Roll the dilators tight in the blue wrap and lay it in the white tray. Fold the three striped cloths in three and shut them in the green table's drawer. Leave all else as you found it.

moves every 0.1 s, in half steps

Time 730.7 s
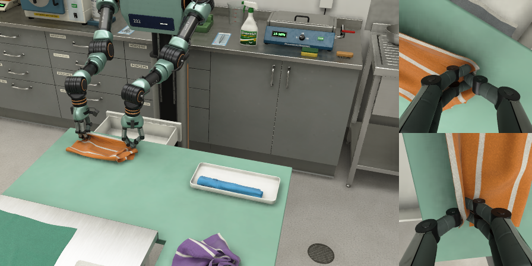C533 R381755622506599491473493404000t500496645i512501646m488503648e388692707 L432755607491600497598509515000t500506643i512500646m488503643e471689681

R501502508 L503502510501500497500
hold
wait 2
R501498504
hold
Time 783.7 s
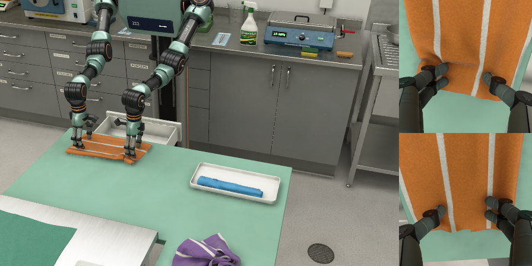C533 R381757615502600497473497404057t500462646i512536646m488537646e388689696 L436757601496600499527503596051t500534645i512467647m488467647e472692674

R501502504 L501504504
R501502504 L501504504
L501506504
R501502502 Lm500501500
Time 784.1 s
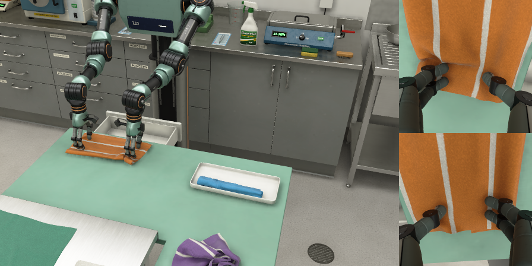C533 R381758615502600497473497404057t500462646i512536646m488537646e388689696 L436758601496600498527503596051t500534645i512467647m488467647e472692674

L501504504
hold
hold
R499504504t500505500i500495500m500495500 Lt500495500i500505500m500505500
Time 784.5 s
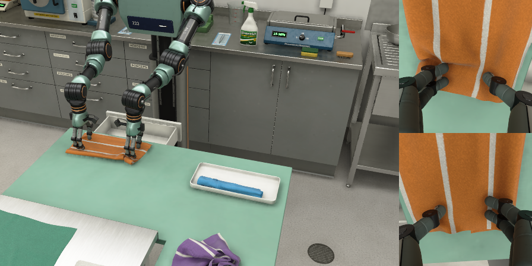C533 R381758615502600497473498404058t500462646i512536646m488537646e388689696 L436758600496600498527503596051t500534645i512467647m488467647e472692674

hold
Li500505500
R501504502t500505500i500495500m500495500 L501506504t500495500i500505500m500505500
Rt500505500i500495500 Li500505500m500505500
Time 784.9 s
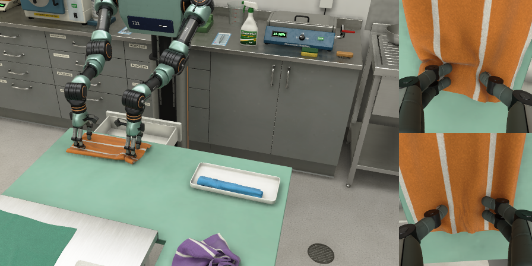C533 R381758615502600497473498404051t500464646i512532646m488533646e388689696 L436758601496600498527503596042t500530645i512472647m488470646e472691674

Rt500505500i500495500m500495500 Lt500496500i500505500
Rt500505500i500495500m500495500 Lt500496500i500505500m500505500
Rt500505500i500495500 L501504504t500496500i500505500
Rt500506500i500495500m500496500 Lt500496500i500505500m500504500
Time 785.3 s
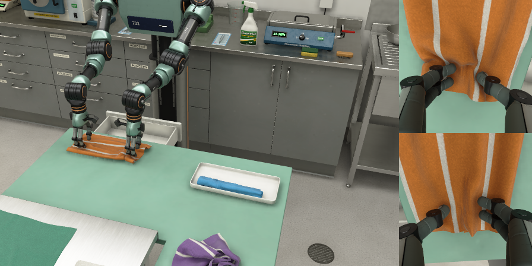C533 R381758615502600497473498404041t500468646i512525646m488528646e388689696 L436758601496600498527503596031t500525645i512479647m488475646e472691674

Ri500495500m500496500 Lt500496500i500505500m500504500
Rt500506499i500495500m500496500 L501506504t500496500i500505500m500504500
R499504503t500506499i500495500m500496500 Lt500496500i500505500m500504500
Ri500495500m500496500 Lt500496501i500505500m500504501
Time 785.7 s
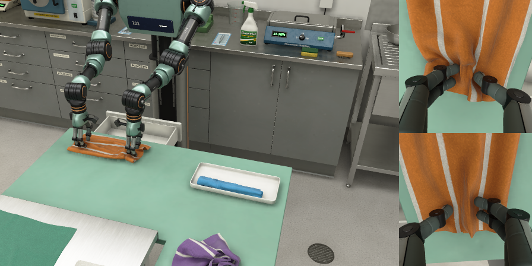C533 R381758615502600497473497404031t500474645i512520647m488524646e388689696 L436758601496600498527503596022t500520645i512484647m488478646e472691674

Rt500504500i500495500m500496500 L501504504t500496501i500505500m500504501
Rt500504500i500495500m500496500 Lt500496501i500506500m500504501
R501504504i500495500m500496500 L501506504t500495500i500506500m500505500
Rt500504500i500495500 Lt500494500i500506500m500505500
